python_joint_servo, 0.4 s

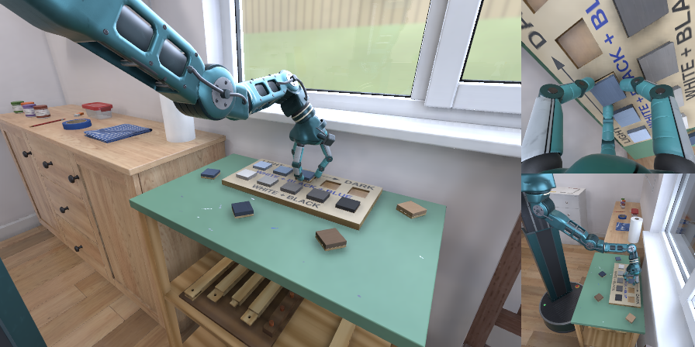R joints -42 47 46 -36 -74 -116, 547 338 794, 0 0 -100, -95 31 0, 46, tips 0 -33 153, 25 15 151, -28 16 153. Torso joints 615. Base. Camera 275 -314 1107, 19 89 -41, 98 -22 -1
arm.servo_j([-0.735, 0.827, 0.803, -0.620, -1.295, -2.023])
arm.gripper.move(0.046)
arm.move_thumb(0.000, -0.033, 0.153)
arm.move_index(0.025, 0.015, 0.151)
arm.move_middle(-0.028, 0.016, 0.153)
torso.move(0.615)
base.move(0.000, 0.000, 0.000)

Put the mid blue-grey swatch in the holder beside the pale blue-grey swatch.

arm.servo_j([-0.735, 0.829, 0.787, -0.623, -1.283, -2.012])
arm.gripper.move(0.032)
arm.move_thumb(0.000, -0.029, 0.152)
arm.move_index(0.023, 0.013, 0.151)
arm.move_middle(-0.025, 0.012, 0.151)
